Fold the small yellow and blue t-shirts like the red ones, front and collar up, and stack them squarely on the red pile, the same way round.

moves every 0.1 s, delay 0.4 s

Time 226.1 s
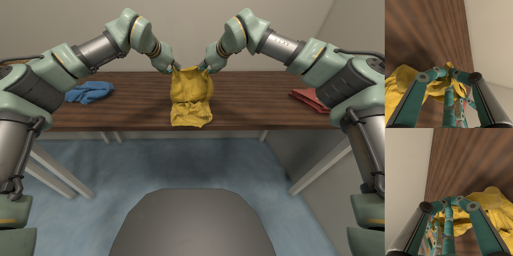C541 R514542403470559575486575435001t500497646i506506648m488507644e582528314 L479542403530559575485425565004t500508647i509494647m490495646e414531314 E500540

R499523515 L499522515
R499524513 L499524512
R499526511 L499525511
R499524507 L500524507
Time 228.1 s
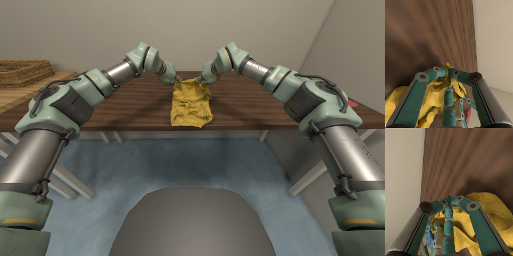C541 R514562417470559575486575436001t500497646i506506648m488507644e575541319 L479562417530559575485425564004t500508647i509494647m490495646e419544318 E500540

R501500471e521498492 L501501472
R501500470501500501500e519497493 L501501471
R502501470 L501501470501500499500
R501501470 L502501470
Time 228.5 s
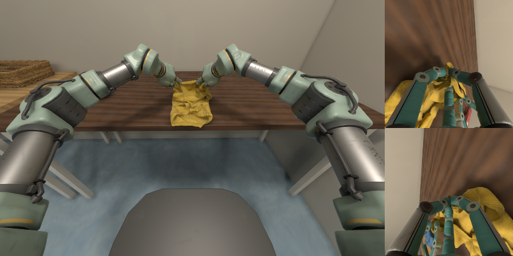C541 R514563411470558575486575436001t500497646i506506648m488507644e581541317 L479563410530558576485424564004t500508647i509494647m490495646e414544316 E500540

R501501471 L501501470
R501500471501499500500 L502500470e487497493
R502501470 L502500470
R502500470 L502500471501500500500
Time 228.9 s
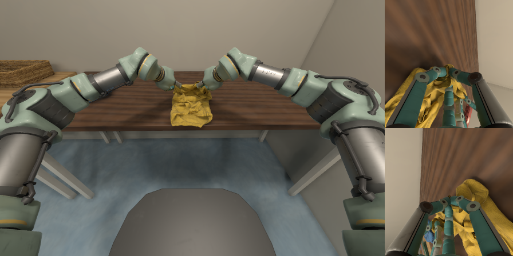C541 R514563401469557576485576437001t500497646i506506648m488507644e588539314 L479563401530557576484424563004t500508647i509494647m490495646e407544313 E500540

R502500470 L502501471
R501500471 L502500471
R502500471500500500500 L501500471
R502500474 L502500473
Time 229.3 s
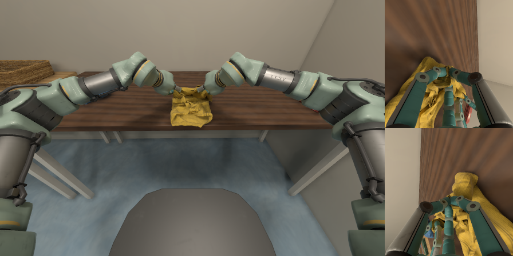C541 R515564391469557576485577437001t500497646i506506648m488507644e594539312 L480564391530557577484424563004t500508647i509494647m490495646e402543311 E500540

R501500477 L501500477
R501500482501500500500 L501500482
R500500487 L501499487
R500499492 L501499492
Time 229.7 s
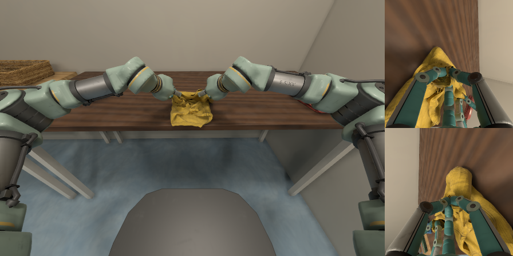C541 R515564381469556576485577437001t500497646i506506648m488507644e598538309 L480564381530556577484423562004t500508647i509494647m490495646e399543309 E500540

hold
hold
hold
hold
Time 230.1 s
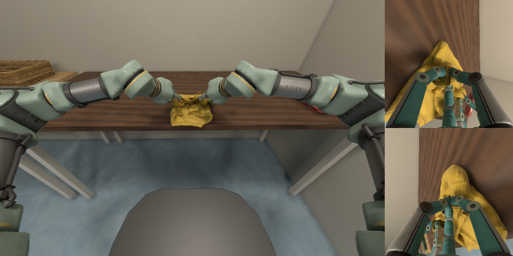C541 R515564377469556577485577438001t500497646i506506648m488507644e600538308 L481565376530556577484423562004t500508647i509494647m490495646e397542308 E500540

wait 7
R501499496 L500499496
R501500492499500501500 L500499492500501499500
R501501487 L500500487
R501502484499499502500 L500502484499501498500
R501503481499498502500e506502496 L501503481499501498500
R501504480498498502500e508501495 L501504480498501498500
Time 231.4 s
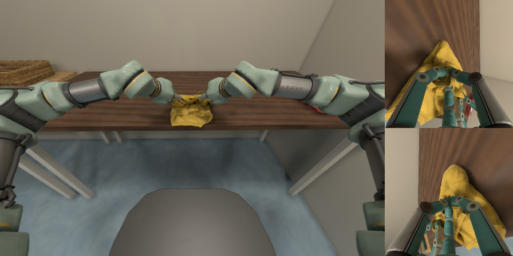C541 R515564376469556577485577438001t500497646i506506648m488507644e600538308 L481565376531556577484423562004t500508647i509494647m490495646e397542308 E500540

R501504479498499502500 L501505479498501498500
R501505479498499502500 L501506479498502498500
R501506480498499502500 L501507480498502498500
R501508480498498502500 L501507480e493502496
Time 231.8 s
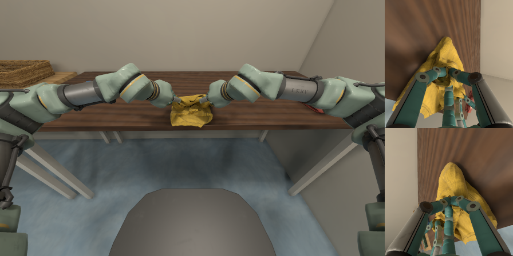C541 R516566371466556576484576437001t500497646i506506648m488507644e603538306 L481566371533556576483424563004t500508647i509494647m491495646e395543306 E500540

R501509481 L501508481498501499500
R501510482498499501500 L500509482498501499500
R500510484498499501500 L500510484
R500509487 L500510487499501499500
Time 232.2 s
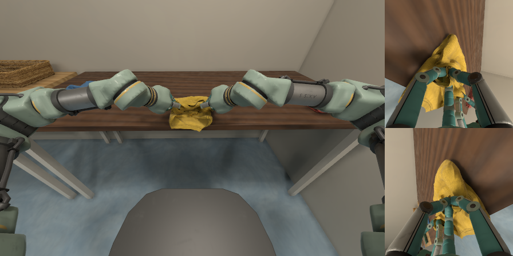C541 R516568364464557574483574435001t500497646i506506648m488507644e606539305 L481568364535557574483426565004t500508647i509494647m491495646e393544305 E500540

R500507490 L501508490
R501505493 L501506493
R501503495 L500502496499500500500
L500500497
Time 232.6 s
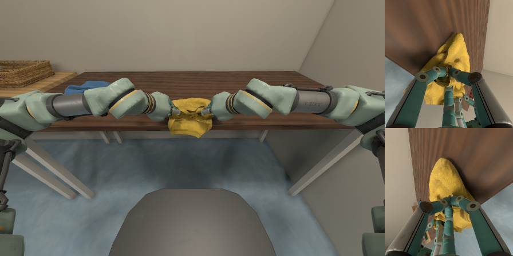C541 R516572358462558572483572433001t500497646i506506648m488507644e608541304 L481572358537558572483428567004t500508647i509494647m491495646e391546304 E500540

hold
hold
hold
hold
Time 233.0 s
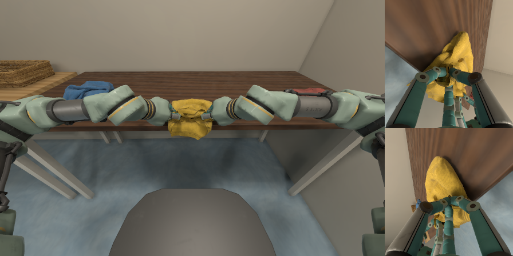C541 R516574356462558572483572432001t500497646i506506648m488507644e608542304 L481574356537559572483429568004t500508647i509494647m491495646e391547304 E500540

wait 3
R499495500 L500495500
R499490501499500500500 L500491501
R499484502 L500485502
R500480503499500500500 L500481503499500500500
R500477504499500500500 L500477504
R500475505499500499500 L500475505499500501500
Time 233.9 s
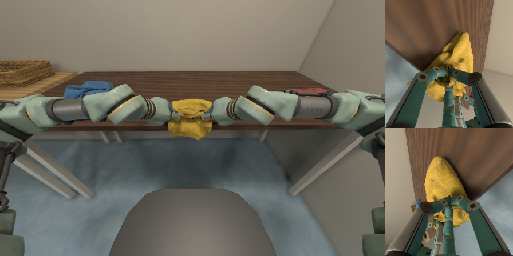C541 R516573356462559571483572432001t500497646i506506648m488507644e608542304 L481573356537559571483429568004t500508647i509494647m491494646e391546304 E500540

R500475506499500499500 L499474506499500501500
R499474506499500499500e495483499 L499474506499500501500
R499475507498500499500e494483499 L499474507498500501500
R499474507 L500474507
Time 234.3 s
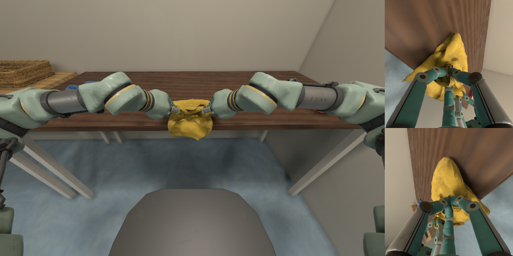C541 R516566358462560571484571431001t500497646i506506648m488507644e607538304 L481566358537560571483429569004t500508647i509494647m491494646e391542304 E500540

R500474508498500499500 L500474508498500501500
R500475508498500499500 L500474509498500501500
R500475509498500499500 L500475509498500501500
R499476510498500499500 L500475510498500501500
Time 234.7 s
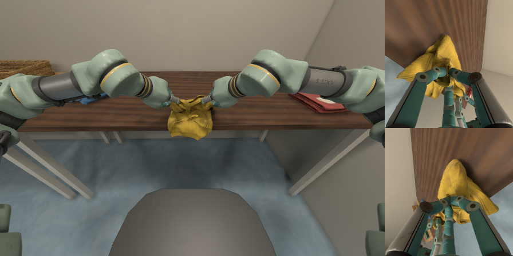C541 R516559360463562569484570430001t500497646i506506648m488507644e606533303 L481559360536562570484430570004t500508647i509494647m491494646e393538304 E500540

R499475510498500499500 L500476510498500501500
R499476510498500499500 L500476510
R500478509 L500478509499500501500
R500481508499500499500 L499481508499500501500
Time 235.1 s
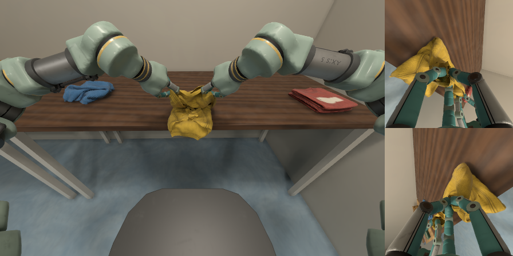C541 R516550364464564568485568428001t500497646i506506648m488507644e603526303 L481550364536564568485432572004t500508647i509494647m491494646e396531304 E500540

R500485507 L500485506
R500489505499500500500 L500489505
hold
R500496500
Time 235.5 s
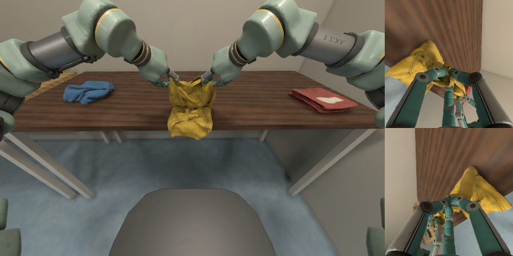C541 R516542367465566566486566427001t500497646i506506648m488507644e600522303 L481542367535566566486434573004t500508647i509494647m491494646e399527305 E500540

R500498499 L500498499500500500500
hold
hold
hold
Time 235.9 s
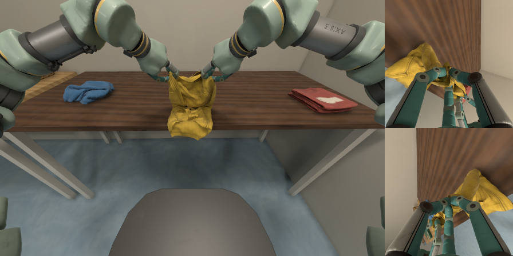C541 R516540369465567566486566426001t500497646i506506648m488507644e598521303 L481540369535566566486434574004t500508647i509494647m491494646e400525305 E500540

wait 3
R500498504 L500499504
R500498509501500499500 L500499509501499500500
R499498516503501499500 L499499516502499500500
R499499521504501500500 L499498522504499500500e506502505
R499498526505501500500 L499498526505499500500
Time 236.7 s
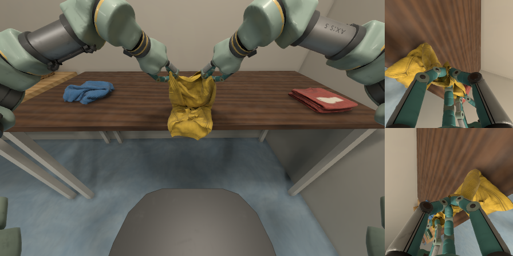C541 R516540369465567566486566426001t500497646i506506648m488507644e598521304 L481540369535567566486434574004t500508647i509494647m491494646e400525305 E500540

R499498529505501500500 L499497529505499500500
R499498530505501500500 L499498530505499500500
R499499530505501500500 L498499530505499501500
R499499530505501500500 L499499530505499500500
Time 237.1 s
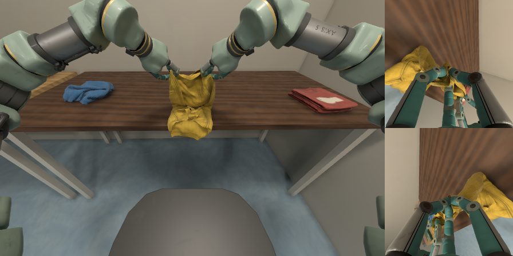C541 R516540376465564568486568428001t500497646i506506648m488507644e596522306 L481540376534564569485432571004t500508647i509494647m491494646e402526306 E500540

R499499530505501500500 L498499530506499500500
R499501530505501500500 L499500530505499500500
R498502530505501501500 L499503530505499500500
R499505529505501501500 L499506529505499500500
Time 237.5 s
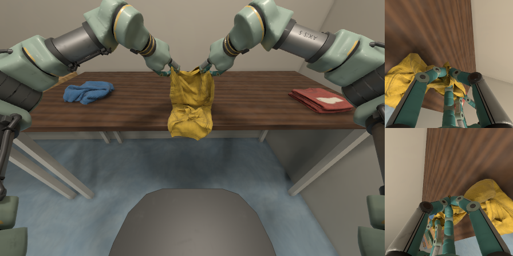C541 R515540387466561572485572432001t500497646i506506648m488507644e592525309 L480540387533561572485428568004t500508647i509494647m491495646e405528309 E500540

R499508529505501501500 L499508528505499499500
R499510528505501500500 L499510528504499499500
R499511528504501500500 L499510528504500499500
R499511528504501501500 L499511528505500500500
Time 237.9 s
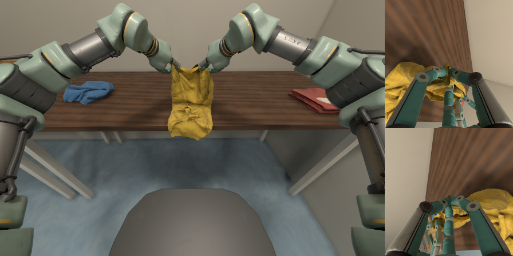C541 R515541397467557575484575436001t500497646i506506648m488507644e588527311 L480541397532557575484425564004t500508647i509494647m491495646e408530311 E500540

R499512528505500501500 L498511527505499500500
R499512527505500501500 L499512527505499500500
R499512527505501500500 L499511527505499500500
R499511527505501500500 L499512528505499500500
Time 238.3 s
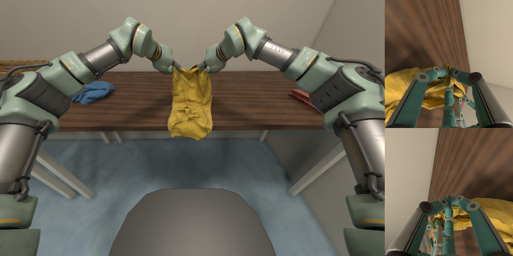C541 R514545408467553578483578440001t500497646i506506648m488507644e583533315 L479545408532553579483422560004t500508647i509494647m491495646e413536315 E500540

R499511527505501500500 L499511527505499500500
R499511524504501500500 L499511524504499500500
R499510520504501500500 L500510520504499500500
R499508514503501500500 L499508515503499500500
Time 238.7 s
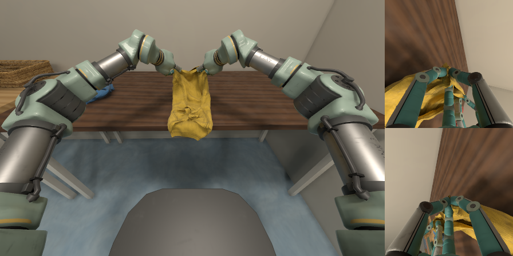C541 R514549418468548581483582445001t500497646i506506648m488507644e577538318 L479549418532548582482418555004t500508647i509494647m491495646e418541317 E500540

R500506509503501500500 L500505510503499500500
R500502505
hold
L500499499
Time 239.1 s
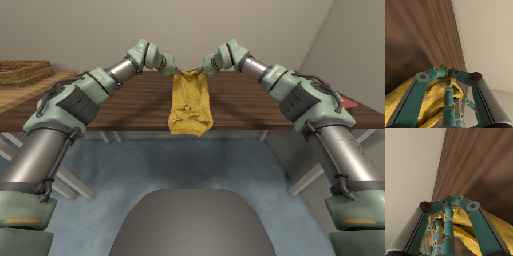C541 R513553426468545584482584448001t500497646i506506648m488507644e571542320 L479553426531545584482416552004t500508647i509494647m491495646e424545319 E500540

hold
hold
hold
hold
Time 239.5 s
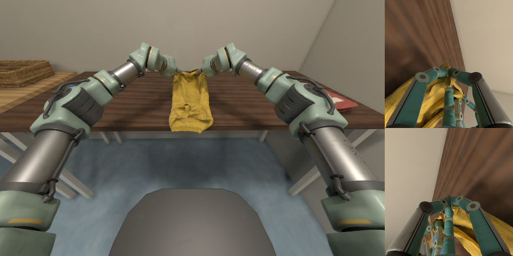C541 R514554428469543585482585450001t500497646i506506648m488507644e570543320 L478554428530544585482416550004t500508647i509494647m491495646e425546320 E500540

R501492493499500500500 L501492493
R501485488498500500500 L501485488499500500500
R502475480497499500500 L501475480497501500500
R502470473496499500500 L501470473496501500500
R503469465495499500500 L501468465495501500500
R502470459494498500500 L502470459494501500500
R503475454494498500500 L502475455494502500500
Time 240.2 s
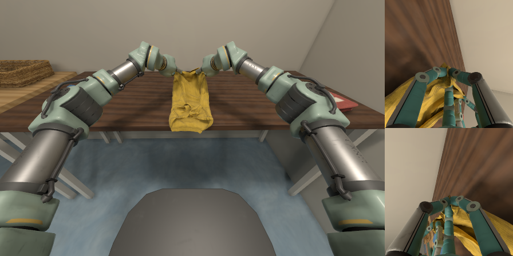C541 R514552426469545584482584448001t500497646i506506648m488507644e572540319 L479552426530544584481416551004t500508647i509494647m491495646e423543319 E500540

R503480451494498500500e524479487 L503480452493502500500
R503486450494499500500e525481485 L502486450493502500500
R502490449494499500500 L503491448494501500500
R502497448494499500500 L502498448495501500500
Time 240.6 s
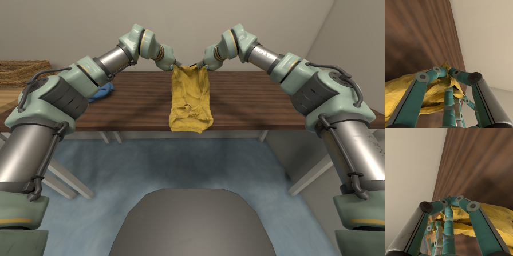C541 R514542414467550581483581443001t500497646i506506648m488507644e580532316 L479542414531549581482419556004t500508647i509494647m491495646e417535315 E500540

R502503448 L502504449496501499500
R503510449496499501500 L502510450496501499500
R502514451497499501500 L502514450497501499500
R502518452497498501500 L502517451497501500500
